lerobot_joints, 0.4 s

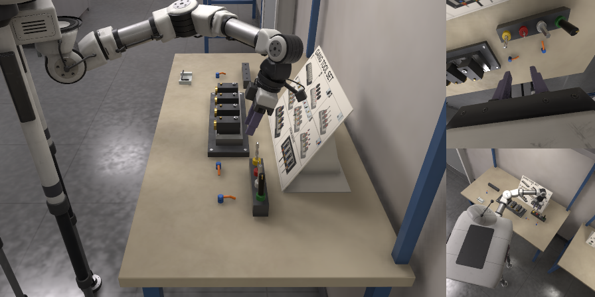R joints 5 105 95 73 59 102 -53, 631 -375 1046, -30 15 -94, -43 -90 -1, 39. Torso joints 676. Base. Camera 181 -1166 1610, 35 74 -57, 90 -43 0
{"j1.pos": 5.1, "j2.pos": 105.2, "j3.pos": 95.0, "j4.pos": 72.6, "j5.pos": 58.9, "j6.pos": 102.3, "j7.pos": -53.4, "grip.pos": 35, "t1.pos": 676.1, "forward.pos": 0.0, "left.pos": 0.0, "turn_left.pos": 0.0}

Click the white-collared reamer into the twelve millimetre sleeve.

{"j1.pos": 20.4, "j2.pos": 99.9, "j3.pos": 98.3, "j4.pos": 51.8, "j5.pos": 59.9, "j6.pos": 105.8, "j7.pos": -48.5, "grip.pos": 35, "t1.pos": 676.1, "forward.pos": 0.0, "left.pos": 0.2, "turn_left.pos": 0.0}
